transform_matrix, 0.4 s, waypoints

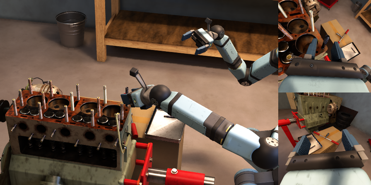R 570 -180 987, 66 75 -7, 72 -61 33, 94. L 741 417 1054, 73 -51 -46, -58 -82 -1, 44. Camera 440 1823 2032, 16 -82 -56, -98 -20 2
right matrix: -0.207 0.720 0.662 0.570 0.272 -0.607 0.746 -0.180 0.940 0.335 -0.070 0.987; gripper: 0.094
left matrix: 0.374 -0.575 0.727 0.741 -0.269 -0.818 -0.509 0.417 0.888 -0.006 -0.461 1.054; gripper: 0.044

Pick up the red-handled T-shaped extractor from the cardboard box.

right matrix: -0.208 0.720 0.662 0.570 0.272 -0.607 0.746 -0.180 0.940 0.335 -0.070 0.987
left matrix: 0.321 -0.613 0.722 0.682 -0.413 -0.777 -0.476 0.450 0.852 -0.145 -0.502 1.055
